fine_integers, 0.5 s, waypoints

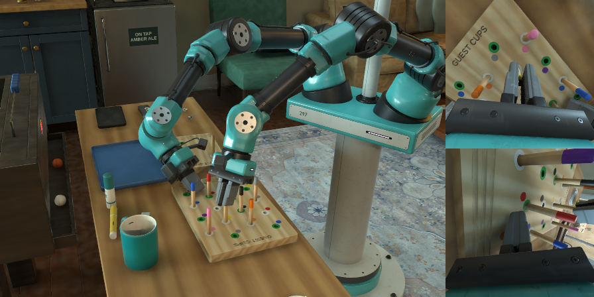R 794 -117 34, 0 78 -63, 0 63 78, 0. L 852 26 86, 43 4 -90, 9 -100 0, 9. Camera 1605 619 709, -70 -56 -45, -62 78 0
79385,-11655,3447,-52,-28334,-13526,0,85153,2611,8601,-30426,-1396,-6840,861

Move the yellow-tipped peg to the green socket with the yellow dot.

79380,-11616,1969,-27,-28494,-13246,6,85166,2633,11035,-30433,-1404,-6788,0
